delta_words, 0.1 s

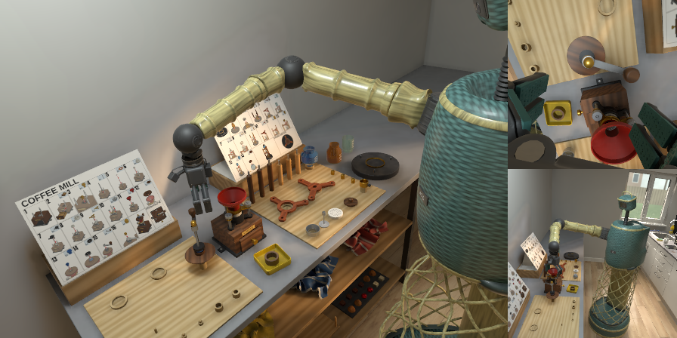R -246 707 981, 0 100 1, -21 -1 98, 112. Base. Camera 968, -6 52 85, 99 11 0

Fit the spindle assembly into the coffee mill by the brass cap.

R left 26 near 32 tipleft 1 B500500500
